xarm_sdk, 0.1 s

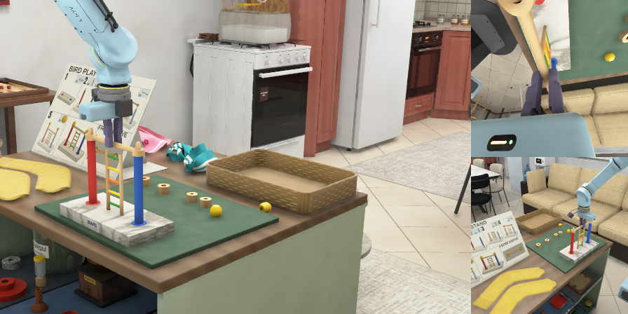R 534 24 962, 0 0 -100, 100 -3 0, 11. Camera -306 -1060 1311, 72 64 -27, 67 -74 3
arm.set_servo_cartesian([534.5, 24.1, 961.7, 179.8, 0.2, 88.2])
arm.set_gripper_position(135)

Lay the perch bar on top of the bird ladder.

arm.set_servo_cartesian([534.4, 24.0, 960.9, 179.8, 0.2, 88.3])
arm.set_gripper_position(497)
